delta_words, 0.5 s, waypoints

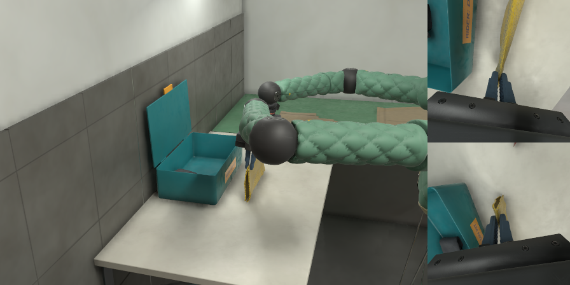R 177 719 1801, -11 99 3, 95 11 -30, 6. L 109 719 1582, -10 99 3, 95 11 -31, 6. Base. Camera 855, -1 37 93, 100 3 0

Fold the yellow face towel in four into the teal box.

R right 44 down 50 near 14 tipaway 5 tipleft 15 open 1 L right 43 down 50 near 14 tipaway 5 tipleft 15 close 6 B500500500
